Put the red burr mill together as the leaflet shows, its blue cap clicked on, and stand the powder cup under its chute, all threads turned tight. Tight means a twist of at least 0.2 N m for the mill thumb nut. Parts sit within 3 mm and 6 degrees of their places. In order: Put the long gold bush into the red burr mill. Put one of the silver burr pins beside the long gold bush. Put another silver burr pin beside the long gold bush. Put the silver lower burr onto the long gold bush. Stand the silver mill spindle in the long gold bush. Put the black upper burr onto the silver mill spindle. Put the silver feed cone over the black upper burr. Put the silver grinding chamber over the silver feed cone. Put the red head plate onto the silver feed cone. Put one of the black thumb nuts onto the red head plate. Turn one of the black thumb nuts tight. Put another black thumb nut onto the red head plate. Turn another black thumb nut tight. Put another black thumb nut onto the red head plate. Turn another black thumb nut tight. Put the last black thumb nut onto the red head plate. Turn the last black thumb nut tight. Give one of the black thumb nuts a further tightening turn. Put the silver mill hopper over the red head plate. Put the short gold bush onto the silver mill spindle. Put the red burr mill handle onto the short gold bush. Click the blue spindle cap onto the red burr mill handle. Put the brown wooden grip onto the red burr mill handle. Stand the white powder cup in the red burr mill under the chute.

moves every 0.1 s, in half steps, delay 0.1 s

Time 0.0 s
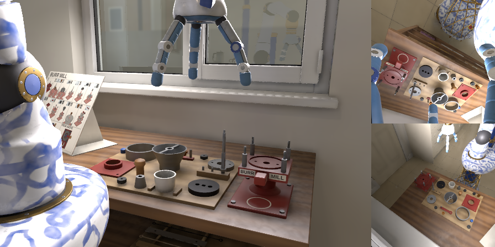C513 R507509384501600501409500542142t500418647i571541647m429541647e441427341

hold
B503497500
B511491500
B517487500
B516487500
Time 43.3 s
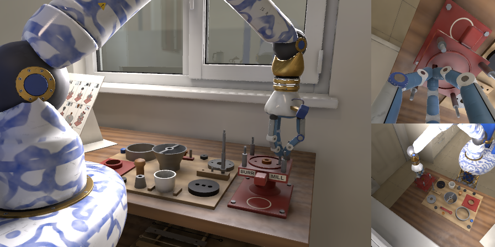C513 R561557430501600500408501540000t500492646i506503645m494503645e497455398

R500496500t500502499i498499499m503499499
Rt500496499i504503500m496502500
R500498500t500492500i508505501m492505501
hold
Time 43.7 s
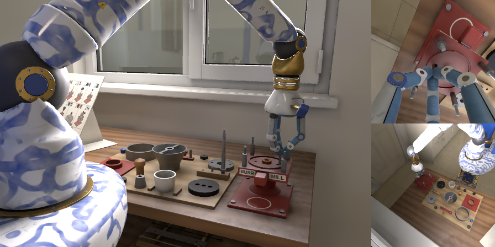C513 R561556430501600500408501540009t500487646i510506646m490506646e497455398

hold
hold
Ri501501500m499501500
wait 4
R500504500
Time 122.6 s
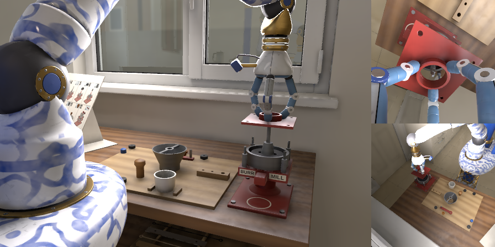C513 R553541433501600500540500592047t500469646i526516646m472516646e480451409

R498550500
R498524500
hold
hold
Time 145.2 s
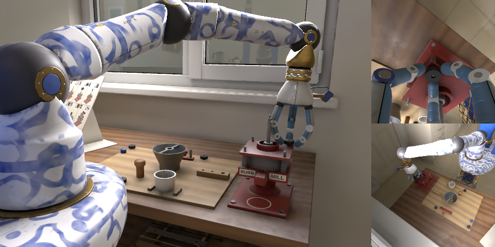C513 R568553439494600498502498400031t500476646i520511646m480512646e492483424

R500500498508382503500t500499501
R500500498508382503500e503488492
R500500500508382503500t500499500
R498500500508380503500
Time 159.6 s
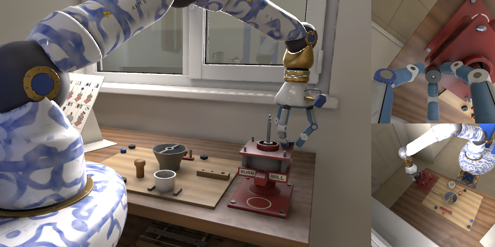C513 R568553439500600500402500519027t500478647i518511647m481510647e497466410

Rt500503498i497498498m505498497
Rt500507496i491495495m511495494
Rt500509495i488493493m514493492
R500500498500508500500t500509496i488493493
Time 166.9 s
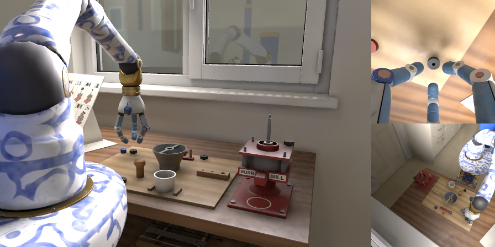C513 R457570502500600501412500547034t500475647i521513646m478513646e434470433

R500530500
R500538500
R500536500
R500528500
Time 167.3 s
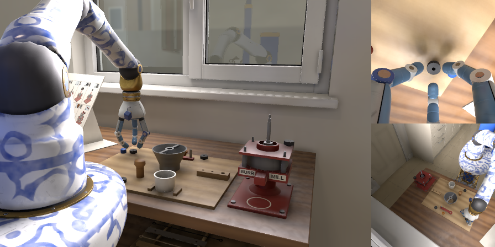C513 R457578502500600501412500547034t500475647i521513646m478513646e434474435

R500520500
hold
hold
R500500500
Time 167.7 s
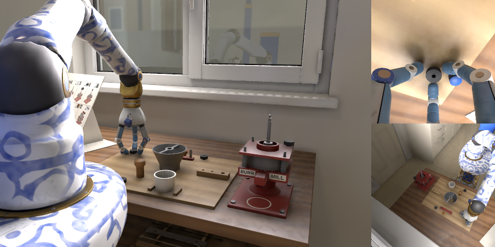C513 R457580502500600501412500547034t500475647i521513646m478513646e434475436

Rt500505500i496497500m504498500
Rt500511500i491495500m509495500
Rt500512500i490494500m510494500
Rt500503500i498499500m503498500
Rt500505497i493496496m506496496
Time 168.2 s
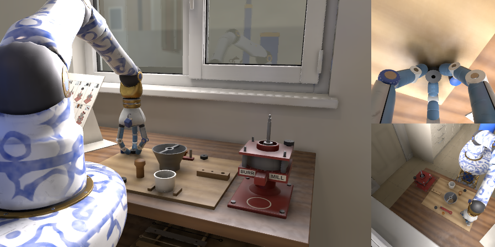C513 R457580502500600501412500547021t500483648i516510648m483510648e434475436

Rt500511493i485491490m515491490
Rt500518490i478487485m522488486
Rt500517491m521489487
Ri480488487
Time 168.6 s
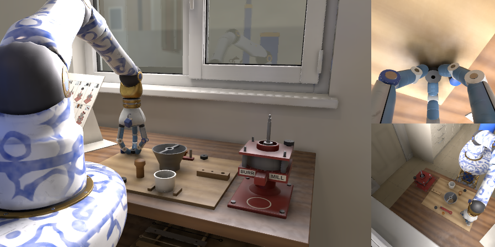C513 R457580502500600501412500547018t500483646i515509645m485509646e434476436

hold
hold
R506480494e494488494
R513460487
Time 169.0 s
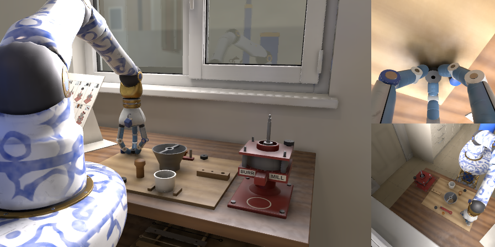C513 R457579501500600501412500547018t500483646i515508645m485509645e434475435

R532444471500498500500
R551438454500496500500
R564438443500492500500
R569442436498488500500
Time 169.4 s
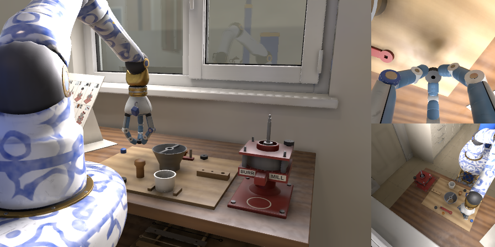C513 R467566493500600502410499544018t500483646i515508645m485509645e438462428

R571448434498486500500
R573450434498486500500e529452460
R573454432498486500500e527458462
R575456432498486498500
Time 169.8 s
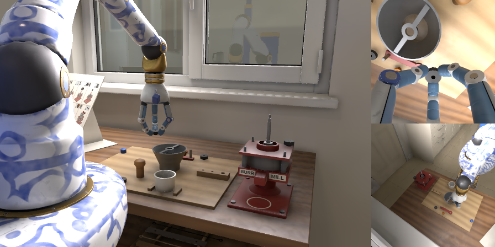C513 R482556478500600502406499535018t500483646i515508645m485509645e445451420

R577458430498484498500
R577460430498484500500
R575464432498486500500
R577466430498486500500
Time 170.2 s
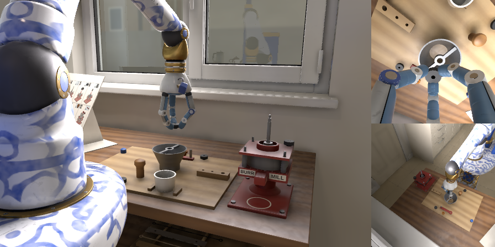C513 R499548463500600501403500524018t500483646i515508645m485509645e453443410

R577468428498484500500e530480468
R577472430500484500500e528484472
R577476430500486498500m520488488
R579480430498486498500
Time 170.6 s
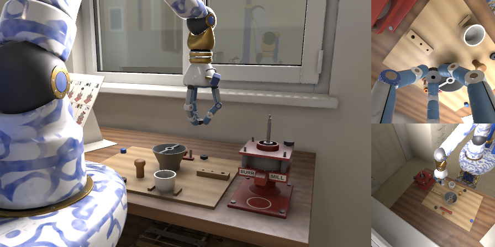C513 R515541448501600502401500513018t500483646i515508645m485509645e460439403

R579488428498486500500
R579496428500488500500
R573512434500490500500
R564530443
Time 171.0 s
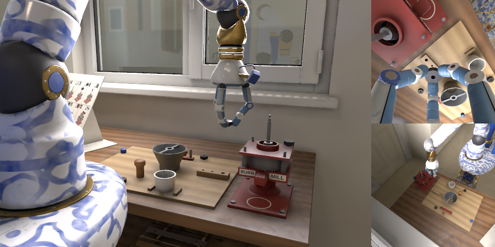C513 R532541432500600501400500503018t500483646i515508645m485509645e469439399

R543540460500498498500e529520512
R521538480500498498500e517516515
R506524494
hold
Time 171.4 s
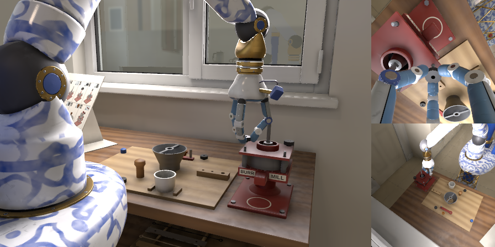C513 R538549427500600501400500502018t500483646i515508645m485509645e474442401

hold
hold
R500502502
R500506502
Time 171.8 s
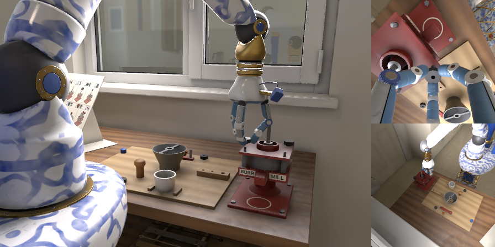C513 R538549427501600501400501502018t500483646i515508645m485509645e474442401

R500508502
R498510500
R498510500
R500510500
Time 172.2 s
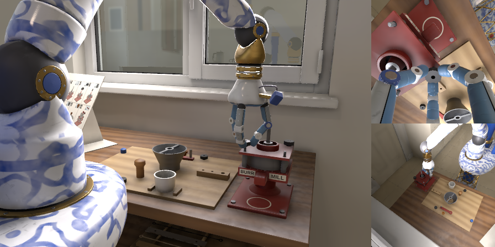C513 R538551427501600501400501502018t500483646i515508645m485509645e475443402

R500510500
R500508500
R500506500
hold
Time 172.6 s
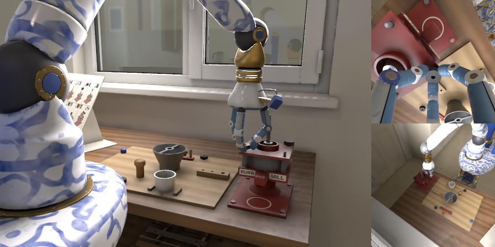C513 R538553427501600501400501502018t500483646i515509645m485509645e475444403

hold
R500500500500550500500
R500500500500600500500
R500500500500618500500e479516534
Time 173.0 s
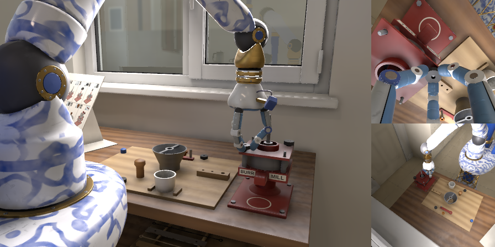C513 R538553427501600501407501537018t500483646i515508645m485509645e474445405

R500500500500620500500
R500500502500618500500
R500500500500620500500
R500498500500620500500e481522536
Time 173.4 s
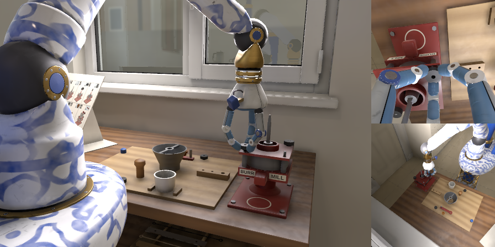C513 R538553427501600501471500596018t500483646i515508645m485509645e469448411

R500498500500618502500
R500500502500618500500e481526536
R500500500500620500500t500517491i480490488m519488488
R500498500500620500500e481530534
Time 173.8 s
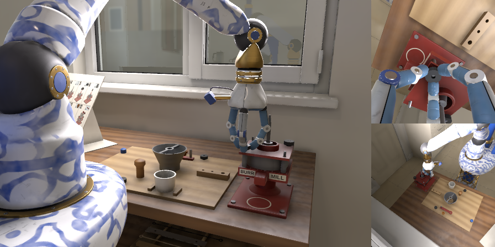C513 R538553427500600500565499576018t500483646i515508645m485509645e465453419

R500500500500620500500
R500500500500622500500
R500498500500620500500e484534531
R502498500500620500500
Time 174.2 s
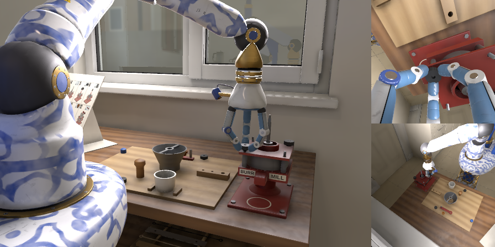C513 R537553427500600500600500507018t500483646i515508646m485509645e462461426

R500500500500618500500e486536527
R500500500500618498500
R500500500500620498500e488536525
R502500500500620500500
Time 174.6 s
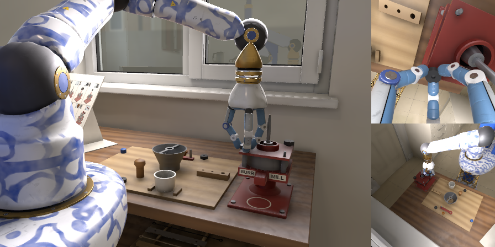C513 R537553427501600500568500427018t500483646i515508646m485509645e459468432

R502500500500620500500e494536521
R500498498500620500500
R500498498500620500500e493536519
R500500500500620500500m518487488
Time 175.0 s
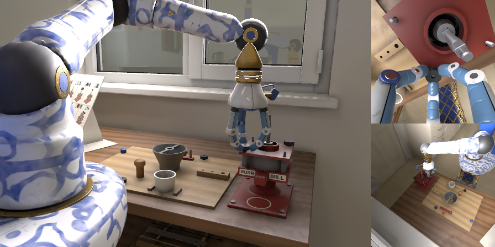C513 R538553427500600501485501401018t500483646i515508646m485509645e458476436

R500500500500620500500t500513494i484492492m514490492e495534514
R500498498500622500500t500504498i494497498m505496498
R500500500500612500500t500499500i501500500m500501500e497526510
R500498500502570496500t500499500m499501500
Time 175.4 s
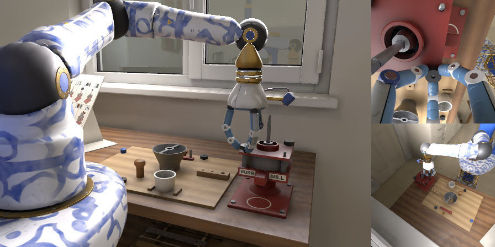C513 R538553427501600501411501454021t500482646i517509646m484510646e457482438

R500498498503516492500t500498499i501501499m499501499
R498498498501456492500t500498499i501501499m498500499e484492499
R498498500499412492500t500495500i503503500m496501500
R500500500495394492500t500495501i504503501m496502501e493474491
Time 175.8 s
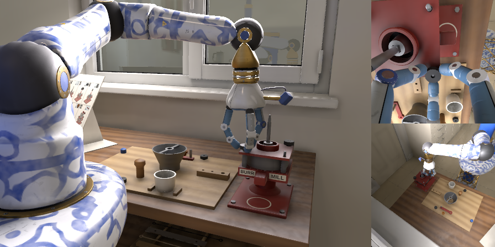C513 R537553427506600503428506430026t500479646i518510646m482511645e454480438

R500500500494390494500
R500500500492390497500e501472488
R500498500492388497500e503474488
R500498500494390498500m499500500
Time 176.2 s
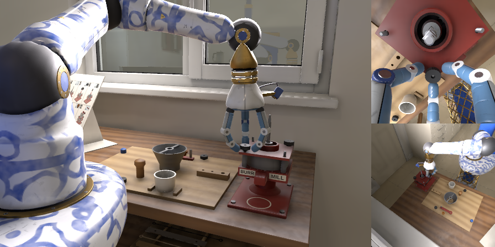C513 R538553427507600503503503400033t500476646i521512646m479512646e454474435

R500500498494390498500e507472485
R500500498494390496500
R500500500492390497500
R500498500492390497500e507470481
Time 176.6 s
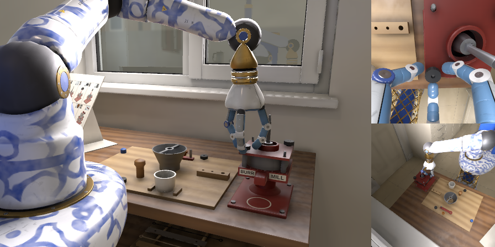C513 R538553427507600503582496443033t500476646i521512647m478512646e456467432

R500498500494390496500
R500500500494390496500e510470477
R500500500492388499500
R500498500492390499500
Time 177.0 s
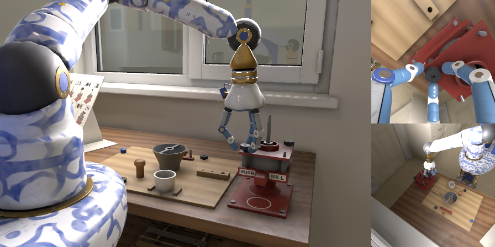C513 R538553427507600503599493512033t500476646i521512647m478512646e458461427

R500498500494392496500e512470475
R500500500494392496500
R500500502492390497500
R500498500492390497500e516472471
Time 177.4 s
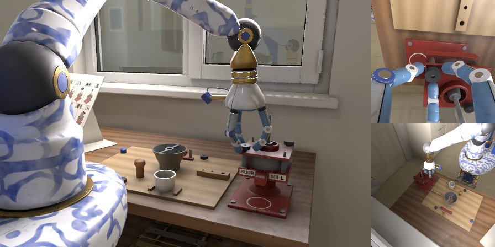C513 R538553427507600503549494587033t500476646i521512647m478512646e461454421

R500498500492388499500
R500500500492392499500e518478471
R500500498494392496500
R498498500494390496500e516478471
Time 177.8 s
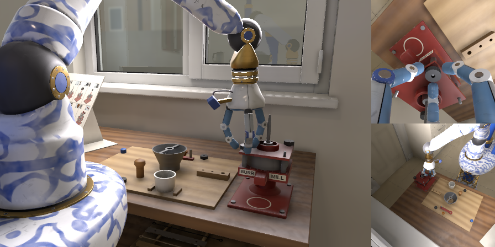C513 R538553427507600503480498598033t500476646i521512647m478512646e465448414

R500498500494388498500
R500500500492390501500
R502500500492398505500t500503500i498499500m502499500e524494480
R500500502494434506500t500505500i496498500m504498500
